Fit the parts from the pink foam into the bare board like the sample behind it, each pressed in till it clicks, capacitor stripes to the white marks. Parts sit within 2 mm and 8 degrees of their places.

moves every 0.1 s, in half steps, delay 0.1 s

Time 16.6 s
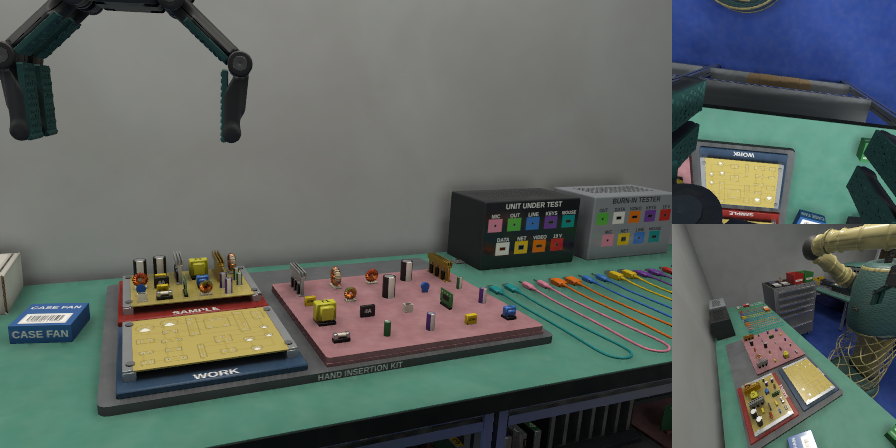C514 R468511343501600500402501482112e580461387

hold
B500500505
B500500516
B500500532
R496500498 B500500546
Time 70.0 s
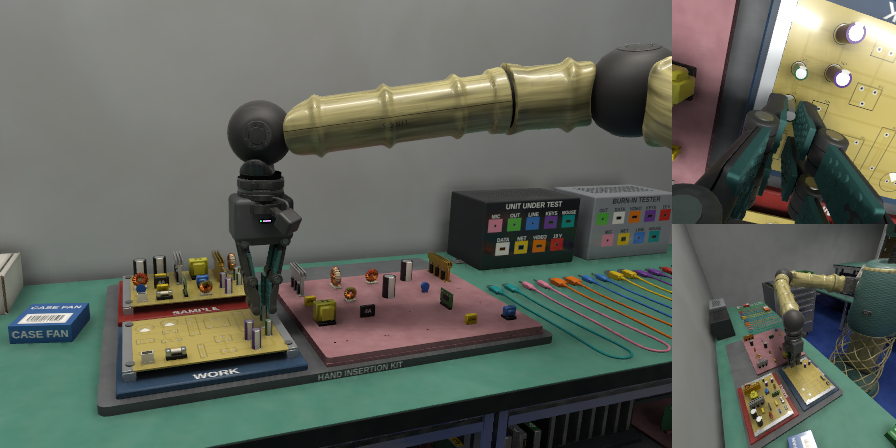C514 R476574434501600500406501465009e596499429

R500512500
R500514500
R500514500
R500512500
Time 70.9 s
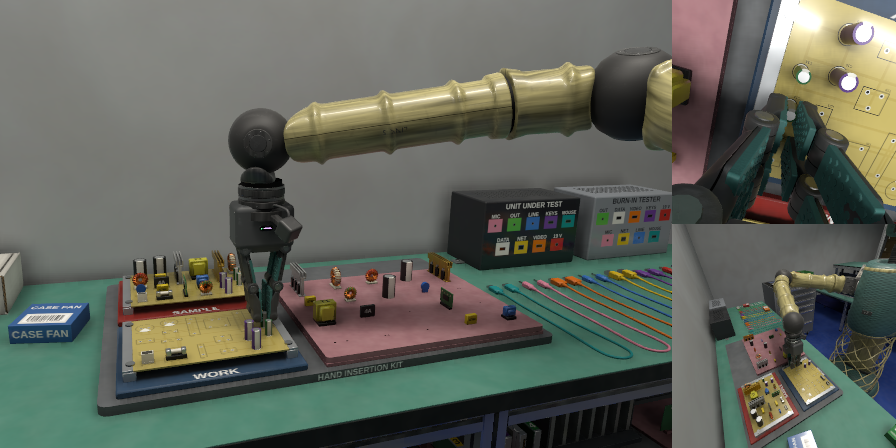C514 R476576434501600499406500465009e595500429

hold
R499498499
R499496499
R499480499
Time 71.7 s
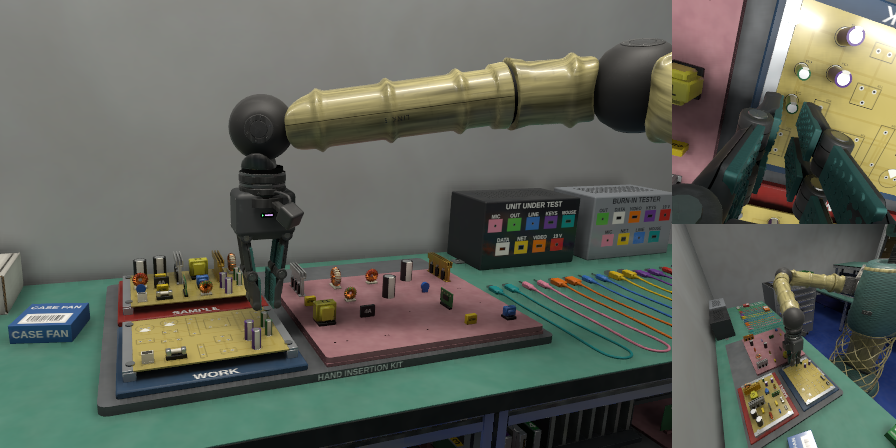C514 R479571434501600500406501465015e599497429

R591498515500500500525
R609498518e610508501
R616500519e615514497
R619500520
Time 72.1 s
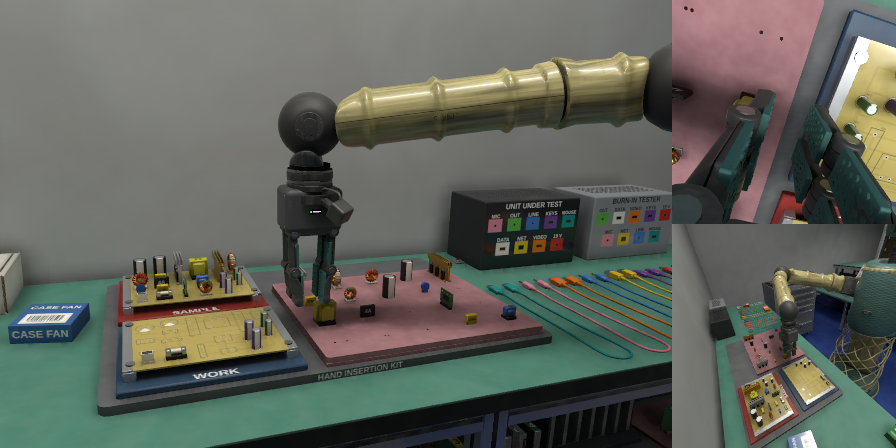C514 R499571438501600500406501465040e622498429

R622500520
R622500520
R621500521
R621498521
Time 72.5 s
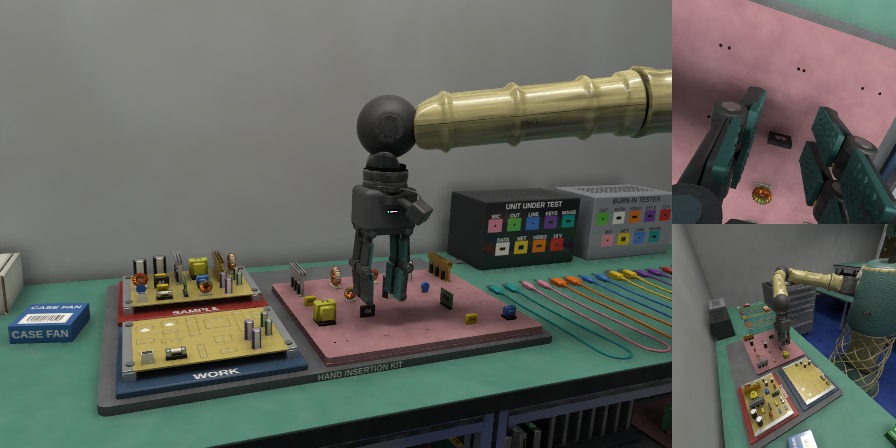C514 R526571442501600500406501465040e647501424

R615500518e605524465
R598506514e587526468
R574512511e565522474
R542520508
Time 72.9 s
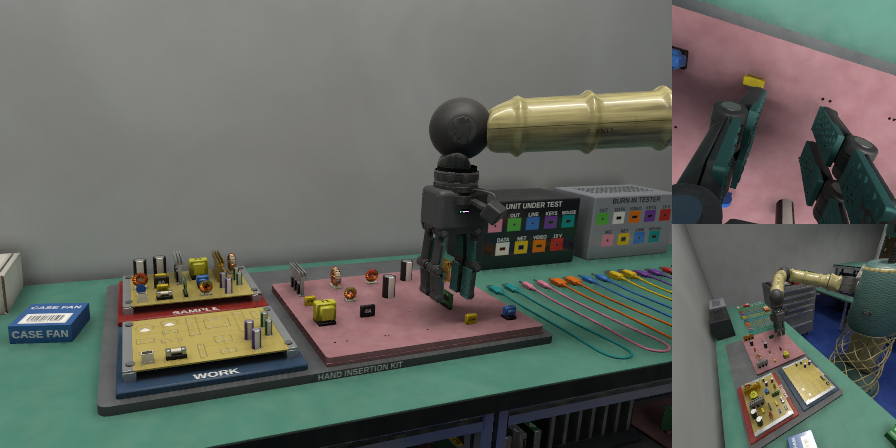C514 R549572446500600500406500465040e667506417

R517524504
R503516500
hold
hold
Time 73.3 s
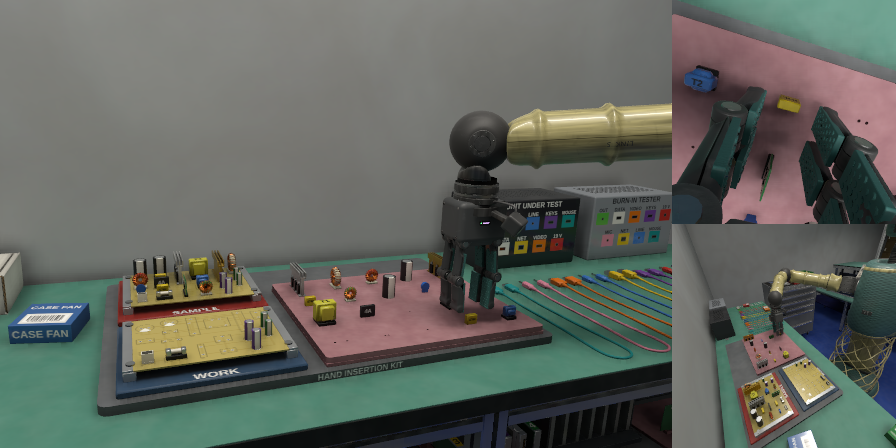C514 R553576447501600500406501465040e669507416

hold
R499516499500500500496
R499530499500500500487
R500524500
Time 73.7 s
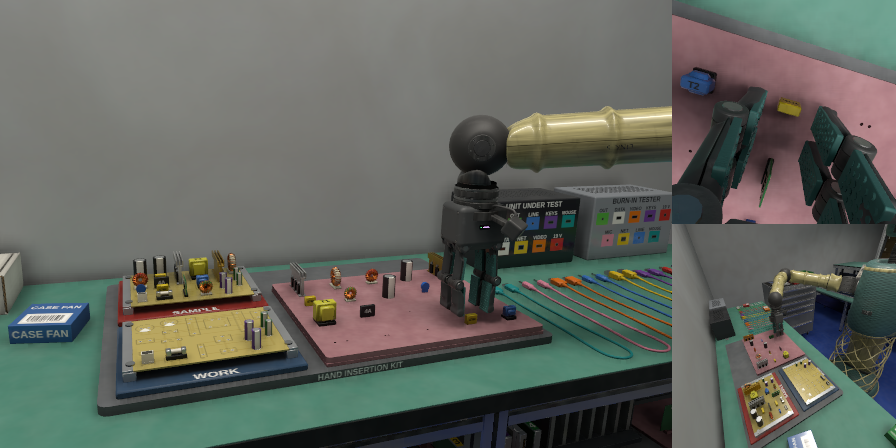C514 R553579447501600500406501465026e668508417

hold
hold
R499498499500500500480
hold
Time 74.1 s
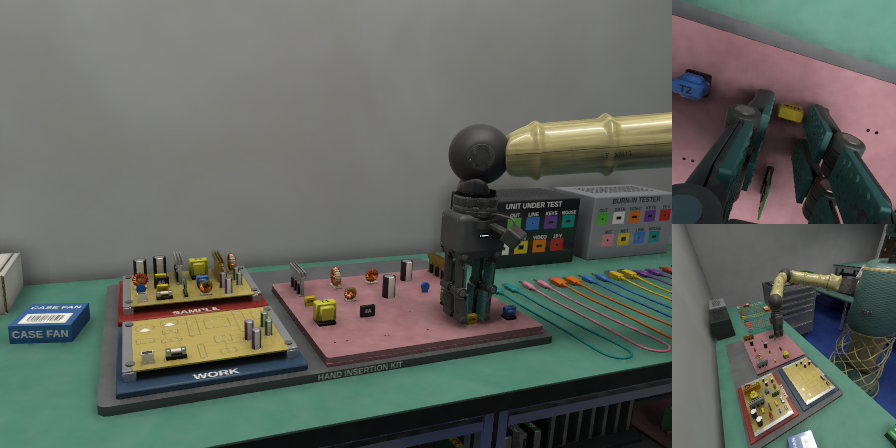C514 R553580447501600500406501465017e668508417

hold
hold
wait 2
R499476499
R496452498
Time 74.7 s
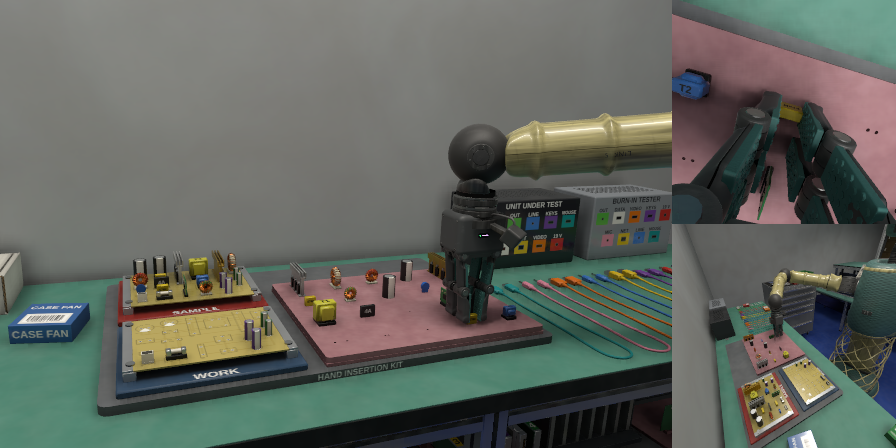C514 R553580447501600500406501465017e668508417

R485436495
R468438488
R436460479
R410486471e427482530
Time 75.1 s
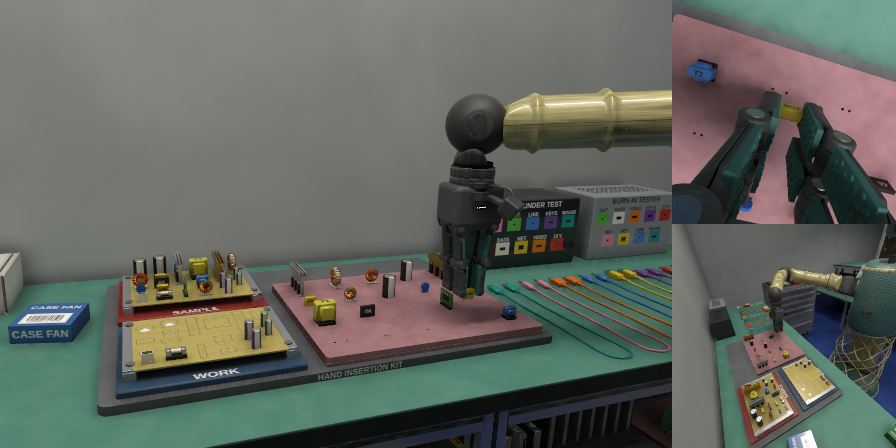C514 R548567446501600500406501465017e662502419

R390500467
R380502462
R378498459
R378498459
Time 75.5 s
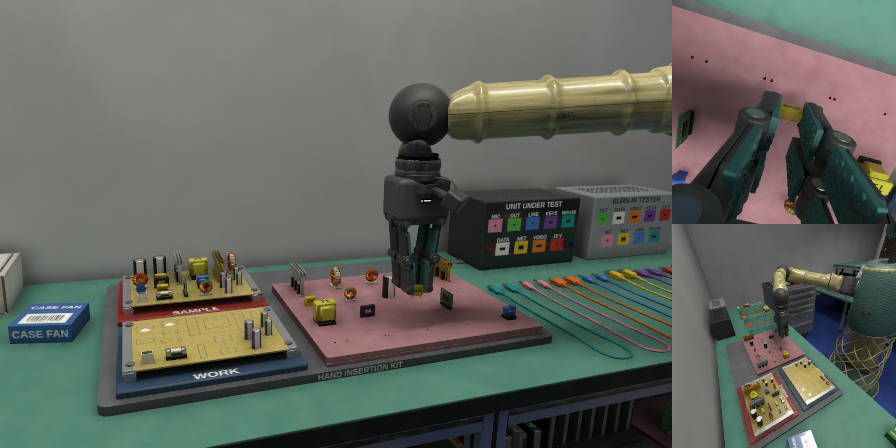C514 R524567438502600500406502465017e639497426

R376500460e386490519
R376500460e384496515
R378500462
R378498462
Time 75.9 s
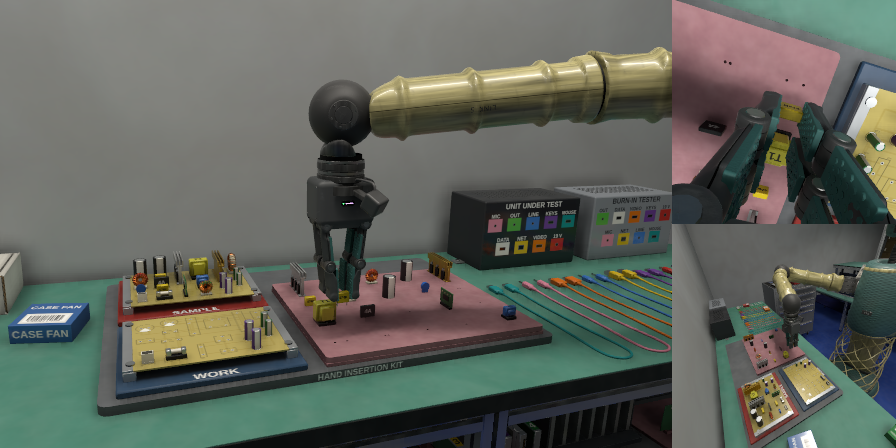C514 R497566430502600500406502465017e613495429

R379500460
R380500462
R380500462
R382504463
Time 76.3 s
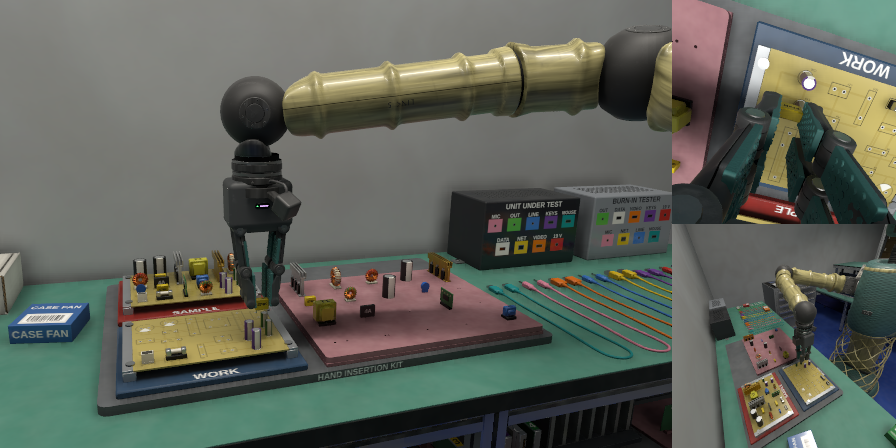C514 R470566421502600500406502465017e586494426

R403520469
R429534478
R459538491
R482532498
